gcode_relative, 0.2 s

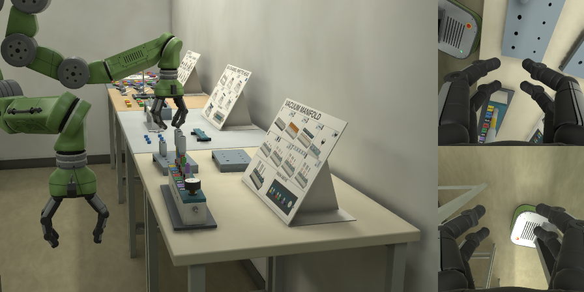R 367 -462 935, 0 0 -100, -96 -27 0, 68, tips 18 -42 146, 18 42 146, -18 42 146, -18 -42 147. L 481 280 1022, -1 -1 -100, 88 47 -1, 28, tips 18 22 147, 18 -22 147, -18 -22 147, -18 22 146. Base. Camera 680 -1531 1384, -2 97 -23, 100 2 0

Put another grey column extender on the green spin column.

T1 G91 G1 X0.0 Y0.0 Z0.0 A0.0 B0.0 C0.0 S68.2
T2 G91 G1 X-10.8 Y42.3 Z-18.1 A0.0 B0.0 C0.0 S28.7
